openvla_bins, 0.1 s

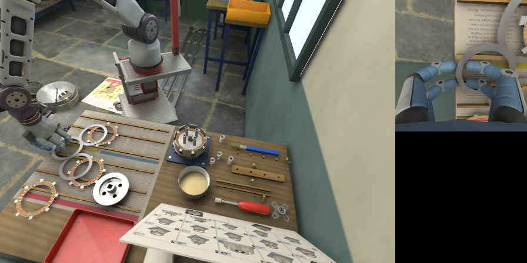R -537 58 723, -3 64 77, 99 12 -6, 16, tips 19 -16 131, 18 16 130, -18 16 131, -18 -16 131. Camera 626, 5 -63 -77

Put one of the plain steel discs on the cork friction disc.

128 128 128 128 128 128 14 128 129 128 128 127 128 128 127 128 128 129 128
